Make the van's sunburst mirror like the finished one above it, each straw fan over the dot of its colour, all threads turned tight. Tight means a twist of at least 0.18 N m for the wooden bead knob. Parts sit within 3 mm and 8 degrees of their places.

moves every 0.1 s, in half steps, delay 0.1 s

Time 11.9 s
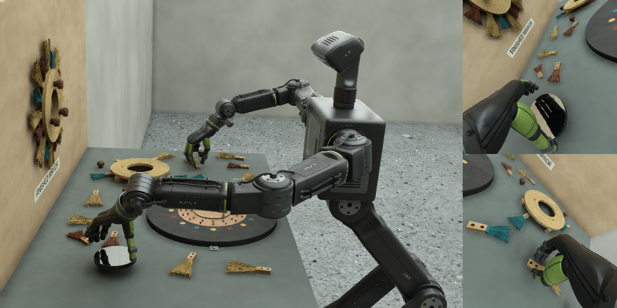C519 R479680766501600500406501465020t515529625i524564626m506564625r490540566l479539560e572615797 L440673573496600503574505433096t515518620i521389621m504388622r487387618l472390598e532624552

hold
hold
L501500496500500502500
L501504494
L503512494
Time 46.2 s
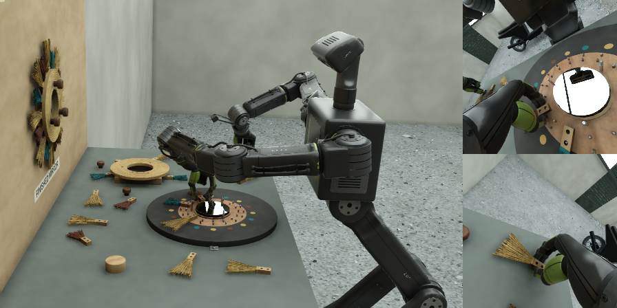C519 R520684799501600501529499596011t515534624i524560625m506560625r490540563l479539557e578607797 L487679679499600501410500456020t514470624i523436625m507435625r490458558l478459552e509627612

R501468496t501516495i499492498 L502468496l500500501
R495444489500496500500r500500497 L508446487500498500500r500503504l501501505
R487428476500488500500r500500497l500500498 L513432475500494500500r500503504l501501503
R472428454500478500500 L522448452500488500500r500502504e500476436
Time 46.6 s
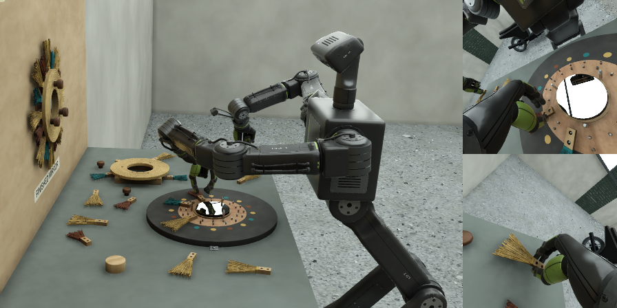C519 R518674797501600501526499597011t515534624i524560625m506560625r490540560l479540554e580605797 L488669676499600501411500454020t514470624i523436625m507435625r490460561l478460555e508623607

R456440436500468500500r500501497l500500498 L531474431500482500500l500500502e511490403
R440464416500458502500 L540492410500476500500r500500502e521504382
R434486403500452502500 L545498399500472498500r500500502e535504371
R440498406500454500500i498492497r499501499l500501499e427578489 L545498403500474498500l500500502
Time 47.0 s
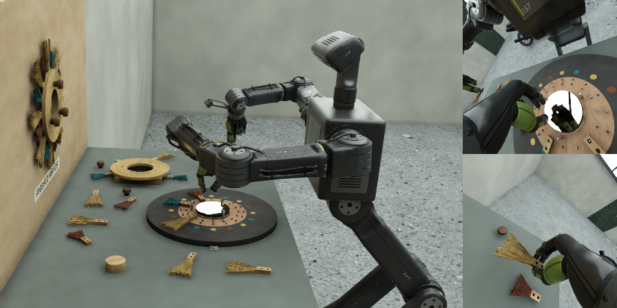C519 R506666780501600501497499600011t515534624i524560625m506560625r491541557l479540552e569618797 L496666659499600501420500440020t514470624i523436625m507435625r490461564l478460557e513622582

R448500415500458500500e432550483 L543498415500478500500
R452496417500458502500e438526482 L541498417500478500500r500499501
R451496409500454502500r500501499l500501499e433526475 L545500405500474498500r500499501
R450498399500450500500e429530471 L550500395500472498500l501501501
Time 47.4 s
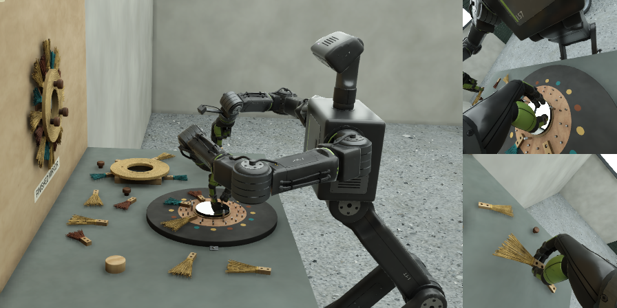C519 R494666762501600501465500594011t515534624i523560625m506559625r490542557l478541551e555627793 L504666639499600501433500426020t514470624i523436625m507435625r490460566l478460559e525622560

R453498393500448500500 L550500392500472500500
R459498394500448502500 L550500392500470500500
R469498395500446502500 L550498392500470498500
R477498396500446502500 L550498392500472498500
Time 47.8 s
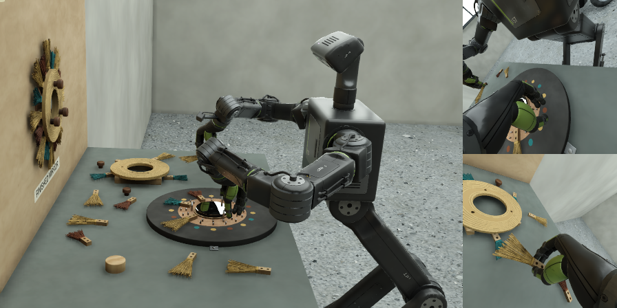C519 R485666739501600501431500573011t515534624i523560625m506559625r490543556l478541551e540633785 L515666616499600501451500413020t514470624i523436625m507435625r490460566l479461559e549622540

R485496395498448500500 L550498394498472500500
R491498396498448500500 L550500394498470500500
R499498397498448502500e458508462 L550500394500470498500
R509498396500448502500e459506460 L547502399500472498500
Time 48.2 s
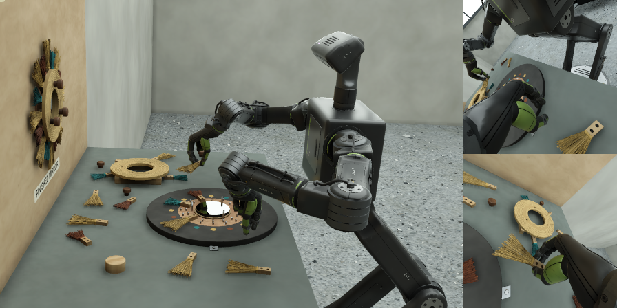C519 R482666716500600500409500541011t515534624i523560625m506559625r490543556l478541551e530636776 L525666592499600501471501404020t514470624i523436625m507435625r490460566l479461559e578619530

R518498395500448500500e459508458 L542512413498476500500
R523500396498448500500 L533530432498482500500
R531498397498448500500 L522548456500488500500
R537498398500448500500 L511552475500494500500
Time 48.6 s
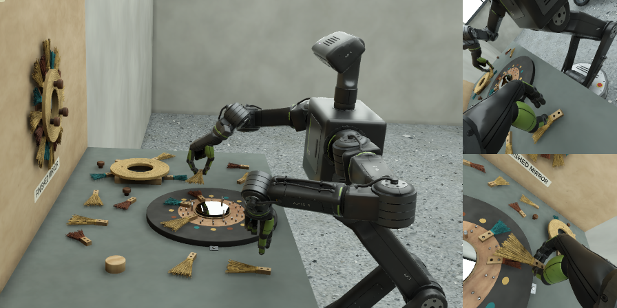C519 R488666691500600501400500498011t515534624i523560625m506559625r490543556l478541551e521638766 L532674576499600501485501401020t514470624i523436625m507435625r490460566l479461559e595615530

R544498397500448500500 L503542490498498500500
R552500396498448500500 L502526500
R557500399498448500500e466502433 L501512504
R562498397498448500500 L501504504500500500500
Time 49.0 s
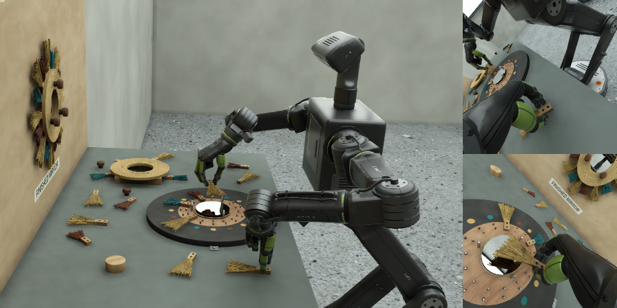C519 R497666670500600501407500464011t515534624i523560625m506559625r490543556l478541551e513640752 L532680575499600500486500401020t514470624i523436625m507435625r490460566l479461559e595615530

R566498398498448500500
R565498402500450498500
R557500415500458498500
R545510433498466500500
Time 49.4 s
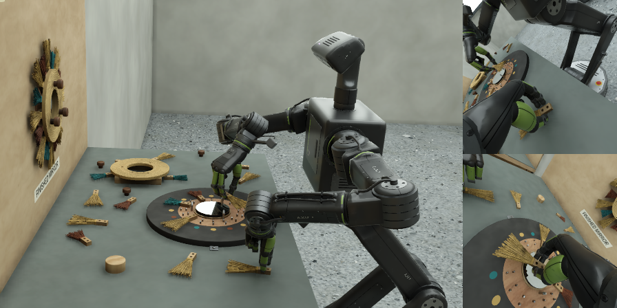C519 R510666649501600501426501433011t515534624i523560625m506559625r490543556l478541551e507641735 L532680575499600501486500401020t514470624i523436625m507435625r490460566l479461559e595615530

R532536458498478500500t500516495
R519550478498488500500
R509542493498494500500
R502526500
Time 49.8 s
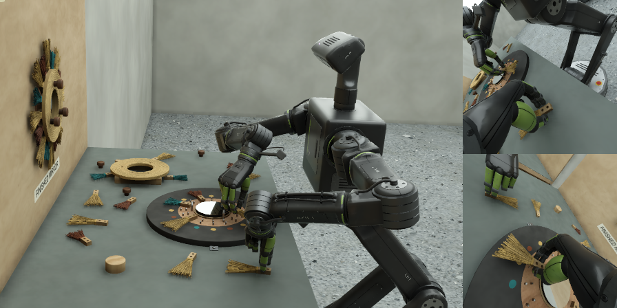C519 R515675642501600500434501425011t514533624i523559625m506560625r490543556l478541551e508647731 L532680576499600500486500401020t514470624i523436625m507435625r490460566l479461559e595616530

R500514502
L500498500
hold
hold
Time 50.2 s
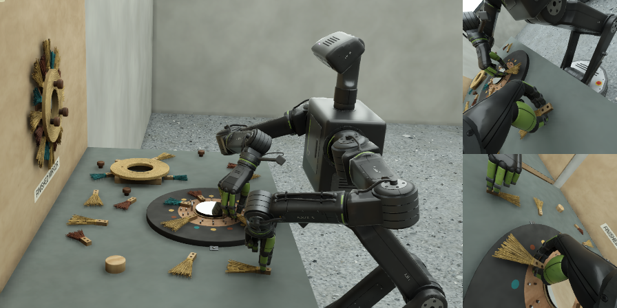C519 R514677642501600500434501425011t514533624i523559625m506560625r490543556l478541551e509648732 L532680575499600501486500401020t514470624i523436625m507435625r490460566l479461559e595616530

hold
hold
R501500504
R501500506 L501498504
L501498506
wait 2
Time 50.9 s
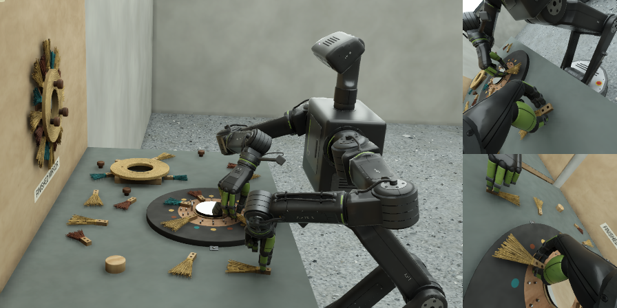C519 R514677643501600500434501425011t514533624i523559625m506560625r490543556l478541551e509648732 L532680576499600501486500401020t514470624i523436625m507435625r490460566l479461559e594616530

hold
L501500504
R502500500 L503502508
R502502500500502502500 L503504508
L501508504
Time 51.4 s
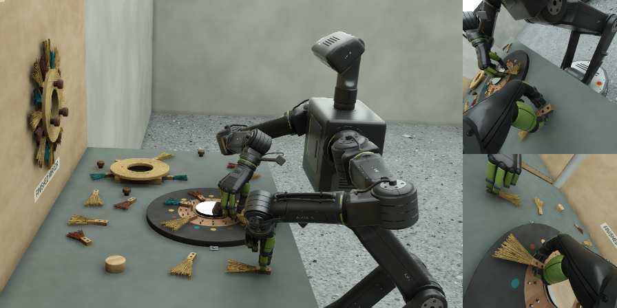C519 R514677642500600500434500425011t514533624i523559625m506560625r490543556l478541551e509648732 L532681577499600500486500401020t514470624i523436625m507435625r490460566l479461559e594616530

R502502502500500500500 L502510502
R502504502 L502508502
R502508502 L502508502
R500510502
